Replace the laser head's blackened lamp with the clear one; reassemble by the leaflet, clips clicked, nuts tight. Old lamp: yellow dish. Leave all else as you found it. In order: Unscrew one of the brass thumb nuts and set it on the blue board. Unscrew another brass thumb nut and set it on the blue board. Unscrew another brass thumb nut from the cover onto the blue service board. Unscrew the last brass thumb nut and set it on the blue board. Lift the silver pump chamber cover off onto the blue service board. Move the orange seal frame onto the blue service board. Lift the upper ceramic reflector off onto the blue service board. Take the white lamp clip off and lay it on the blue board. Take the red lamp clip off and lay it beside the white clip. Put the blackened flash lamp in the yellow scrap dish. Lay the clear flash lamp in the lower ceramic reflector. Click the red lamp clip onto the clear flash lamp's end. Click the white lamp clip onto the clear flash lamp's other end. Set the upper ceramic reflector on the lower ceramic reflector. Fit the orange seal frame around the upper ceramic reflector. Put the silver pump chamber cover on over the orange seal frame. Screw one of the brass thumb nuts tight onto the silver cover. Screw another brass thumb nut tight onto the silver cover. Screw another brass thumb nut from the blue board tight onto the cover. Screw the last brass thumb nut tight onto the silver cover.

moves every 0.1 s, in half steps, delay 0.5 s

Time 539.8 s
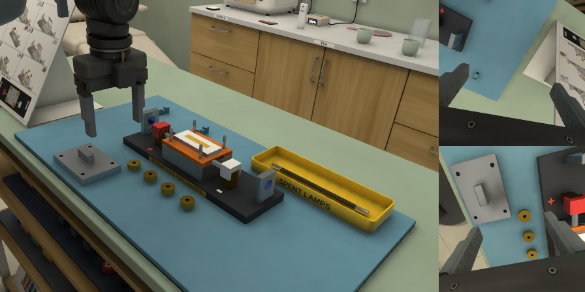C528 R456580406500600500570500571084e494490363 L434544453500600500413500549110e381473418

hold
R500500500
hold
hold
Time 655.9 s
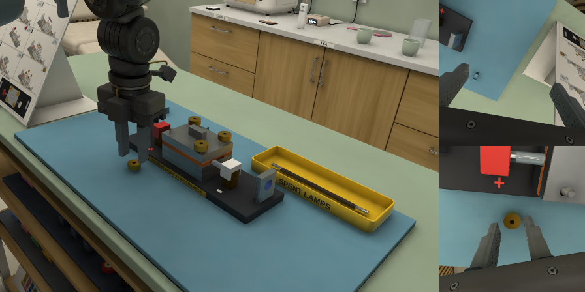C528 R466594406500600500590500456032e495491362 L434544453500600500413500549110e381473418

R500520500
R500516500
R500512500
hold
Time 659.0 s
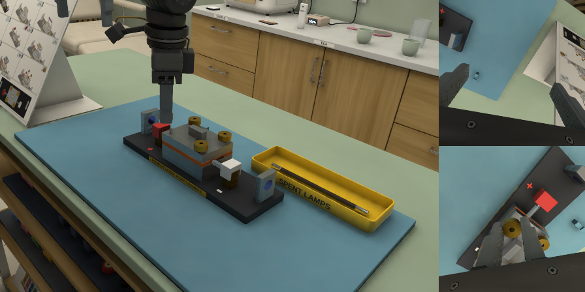C528 R482575410499600500469500595024e496477355 L435544453500600500413500549110e381473418

hold
hold
R498502500
R498506500
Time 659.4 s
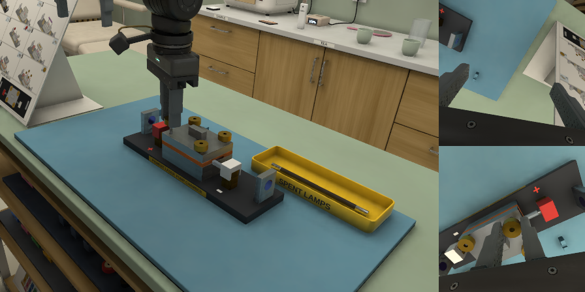C528 R483578410500600500450500587024e495477356 L434544453500600500413500549110e381473418

R498508500
R500508500
R500508498
R500508498
R500508498
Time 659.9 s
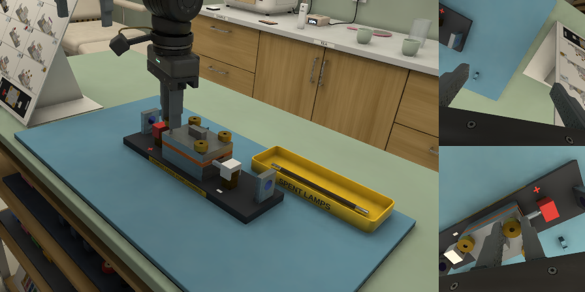C528 R483578410500600500450500587024e495478356 L434544453500600500413500549110e381473418

R500506500
hold
hold
R500500500500550500500
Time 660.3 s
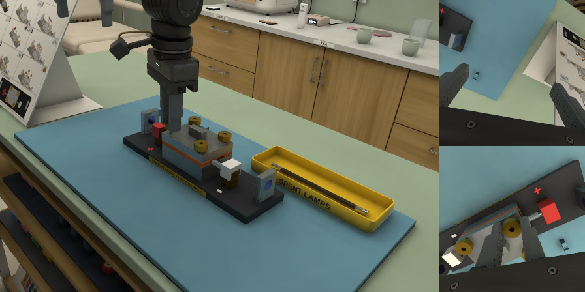C528 R483580410500600500450500587024e496479356 L434544453500600500413500549110e381473418

R500500500500598500500
R500500500500630500500
R500500500500632500500
R500500500500634500500
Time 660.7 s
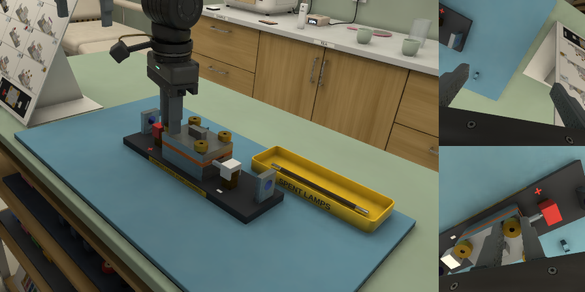C528 R483581410500600500450500587024e496479357 L434544453500600500413500549110e381473418

R500500500500634500500
R498500500500634500500e512522498
R498500500500634500500
R498500500500632500500
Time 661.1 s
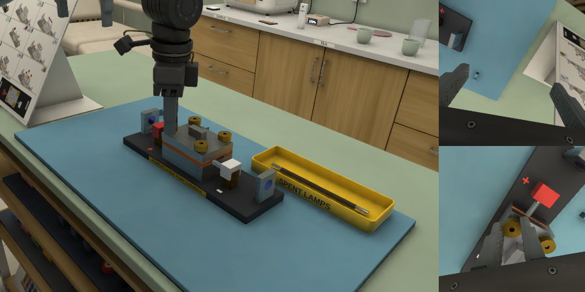C528 R483581410500600500522500598024e499484356 L435544453500600500413500549110e381473418

R498500500500632500500e508520499
R498500500500632500500e502506498
R498500500500634500500e500500500
R498500500500634500500e500500500
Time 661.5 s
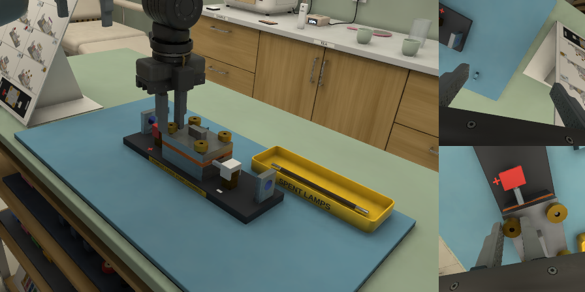C528 R483581410500600500584500554024e501488356 L435544453500600500413500549110e381473418

R498500500500634500500e502506500
R498500500500632500500e500500500
R498500500500634500500e502502498
R498500500500634500500e498494500
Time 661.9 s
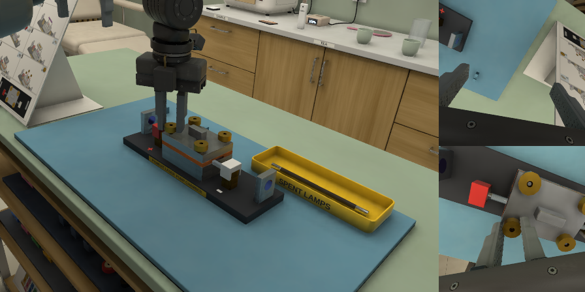C528 R483581410500600500591500459024e502491356 L435544453500600500413500549110e381473418

R498500500500632500500
R498500500500632500500e498496500
R498500500500632500500
R498500500500634500500e498494500
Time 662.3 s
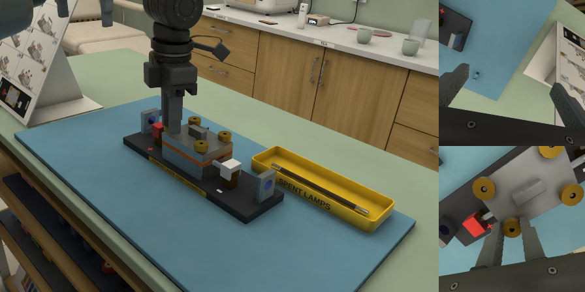C528 R483581410500600500524500403024e503491356 L435544453500600500413500549110e381473418

R498500500500634500500e502502498
R498500500500634500500e498494500
R498500500500634500500
R498500500500632500500e506512499
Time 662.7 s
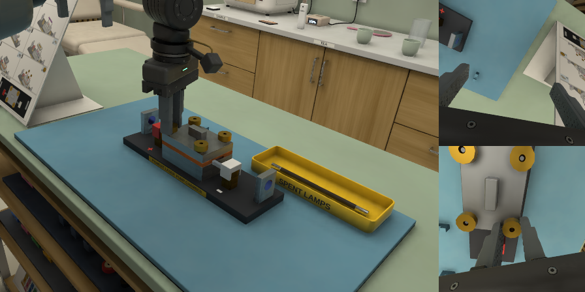C528 R483581410500600500440500420024e503491356 L435544453500600500413500549110e381473418

R498500500500626500500e502502498
R498500500500584500500
R500500500500538500500
hold
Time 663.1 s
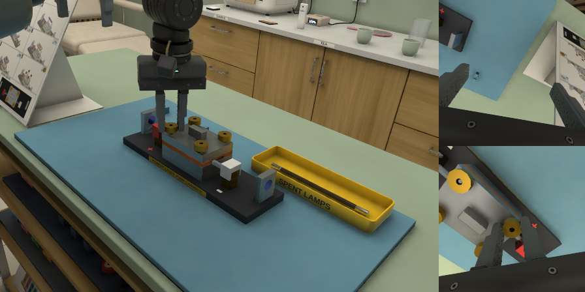C528 R483581410500600500400500497024e503491356 L435544453500600500413500549110e381473418

hold
R500500500500498500510
R500500500500488500506
R500500500500450500500e494486501
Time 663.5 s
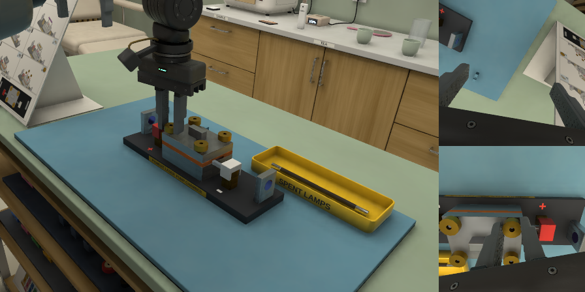C528 R483581410500600500415500553024e503492356 L434544453500600500413500549110e381473418

R498500500500406500500
R498498500500378500500
R500500500500370500500e488474500
R502498500500368500500
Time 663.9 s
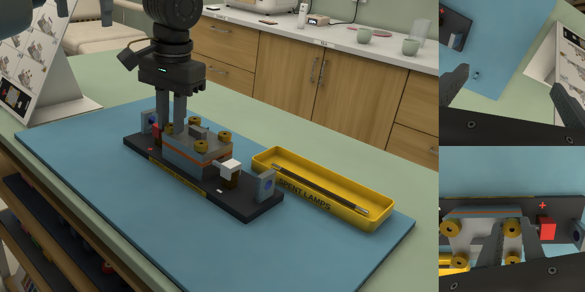C528 R483581410500600500414500552032e503492356 L434544453500600500413500549110e381473418

R500500500500368500500
R500498500500368500500
R498500500500368500500e494488499
R500498500500366500500e502500498
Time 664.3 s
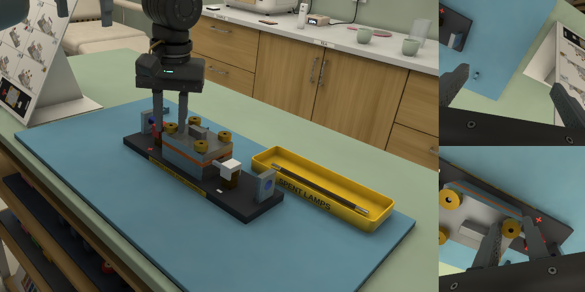C528 R482581410500600500400500494030e502489356 L434544453500600500413500549110e381473418

R500500498500368500500
R502500500500366500500e502500498
R500500500500368500500
R498500500500368500500e502502498
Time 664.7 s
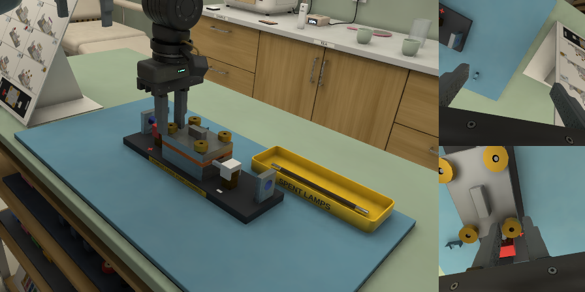C528 R483581410500600500441500419030e499485356 L434544453500600500413500549110e381473418

R498500500500368500500e504506499
R498500500500366500500
R502500500500368500500e500500500
R500498500500368500500
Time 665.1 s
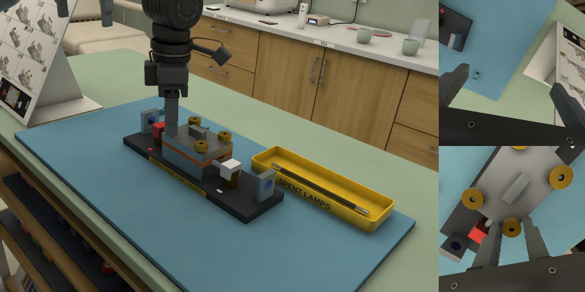C528 R483581410500600500537500407030e499484356 L435544453500600500413500549110e381473418

R500500500500368500500e504506499
R500500500500368500500
R500500500500368502500e504506499
R500500500500366500500
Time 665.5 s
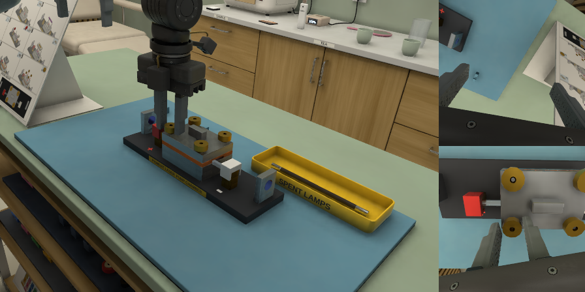C528 R483581410500600500591500459030e499484356 L435544453500600500413500549110e381473418

R498500500500368500500e504504499
R500500500500368500500
R500500500500368500500e502504500
R500500500500368500500
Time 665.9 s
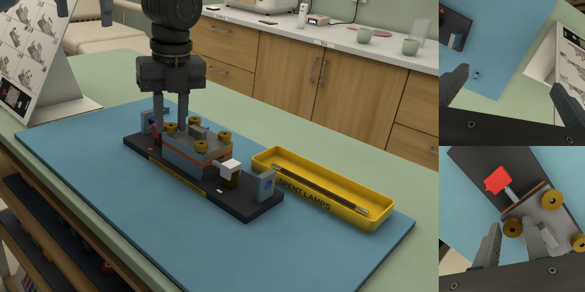C528 R483581410500600500584500554030e499484356 L434544453500600500413500549110e381473418

R498500500500376500500
R500498500500416500500
hold
hold
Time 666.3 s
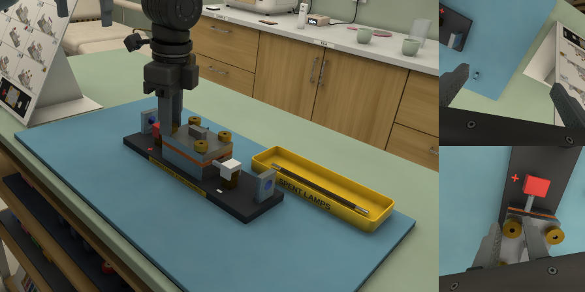C528 R483581410500600500511500599030e499484356 L434544453500600500413500549110e381473418

hold
R500500500500502500488
R500500500500512500500
R500500500500552500500
